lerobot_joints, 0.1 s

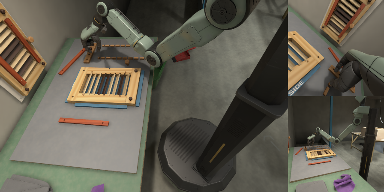R joints -8 35 87 25 -90 -33, 719 191 104, 2 4 -100, 66 75 4, 14, tips 19 33 148, 20 79 150, 8 52 90, -13 49 79. Torso joints 576. Base. Camera -122 488 746, 48 -34 -81, -68 -72 -10
{"j1.pos": -7.8, "j2.pos": 34.9, "j3.pos": 87.2, "j4.pos": 24.8, "j5.pos": -90.4, "j6.pos": -33.5, "grip.pos": 12, "thumb_x.pos": 19.1, "thumb_y.pos": 33.3, "thumb_z.pos": 148.3, "index_x.pos": 20.2, "index_y.pos": 79.5, "index_z.pos": 150.3, "middle_x.pos": 7.9, "middle_y.pos": 52.4, "middle_z.pos": 89.5, "ring_x.pos": -13.1, "ring_y.pos": 48.8, "ring_z.pos": 79.5, "t1.pos": 575.8, "forward.pos": 0.0, "left.pos": 0.0, "turn_left.pos": 0.0}

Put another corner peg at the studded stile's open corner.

{"j1.pos": -6.0, "j2.pos": 40.6, "j3.pos": 76.3, "j4.pos": 24.3, "j5.pos": -84.3, "j6.pos": -35.2, "grip.pos": 12, "thumb_x.pos": 19.5, "thumb_y.pos": 33.6, "thumb_z.pos": 148.3, "index_x.pos": 19.9, "index_y.pos": 79.7, "index_z.pos": 150.3, "middle_x.pos": 7.8, "middle_y.pos": 52.4, "middle_z.pos": 89.8, "ring_x.pos": -13.1, "ring_y.pos": 49.0, "ring_z.pos": 79.2, "t1.pos": 575.8, "forward.pos": 0.0, "left.pos": 0.0, "turn_left.pos": 0.0}
